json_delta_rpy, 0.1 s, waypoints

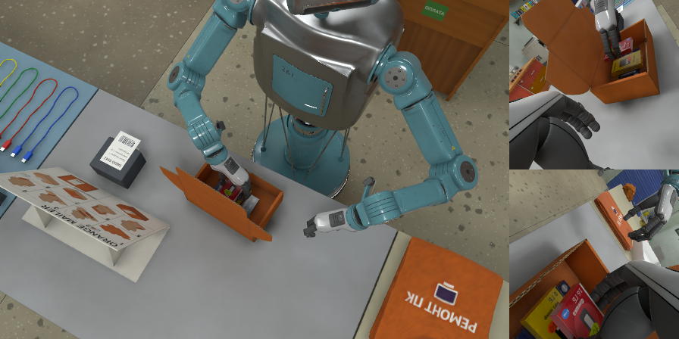R 495 -5 934, 24 -1 -97, 1 100 -1, 49, tips 15 12 124, 21 76 125, 4 76 125. L 468 280 978, -1 0 -100, -64 77 1, 54, tips 15 -12 125, 21 -81 126, 4 -81 125. Base. Camera 835 305 2170, -32 -22 -92, -54 84 -1

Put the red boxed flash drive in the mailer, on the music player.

{"right": {"position": {"x": -0.1, "y": 2.1, "z": -45.1}, "rotation": {"roll": 0.5, "pitch": 0.0, "yaw": -0.7}, "grip": 0.35, "thumb": {"thumb_x": 1.2, "thumb_y": 19.3, "thumb_z": -2.3}, "index": {"index_x": -0.2, "index_y": -11.5, "index_z": -1.9}, "middle": {"middle_x": 0.1, "middle_y": -7.8, "middle_z": -1.8}}, "left": {"position": {"x": 0.4, "y": -0.7, "z": 0.1}, "rotation": {"roll": -0.2, "pitch": -0.6, "yaw": -0.2}, "thumb": {"thumb_x": 0.1, "thumb_y": 0.0, "thumb_z": 0.0}, "index": {"index_x": 0.1, "index_y": -0.4, "index_z": 0.0}, "middle": {"middle_x": 0.0, "middle_y": -0.3, "middle_z": -0.1}}, "base": {"forward": 0.0, "left": 0.2, "turn_left": 0.0}}
